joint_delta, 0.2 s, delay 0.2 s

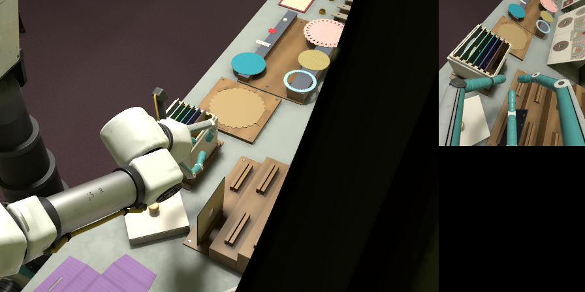R joints 89 43 -114 111 -78 27 -121, 427 80 158, 5 68 -73, 100 -8 0, 25, tips 0 -19 200, 16 9 199, -16 9 199. Torso joints 420. Base. Camera 742 -569 978, -26 61 -75, 91 41 1

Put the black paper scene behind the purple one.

R458573548430613583303501t500499500i500500500m500500500 B500500500
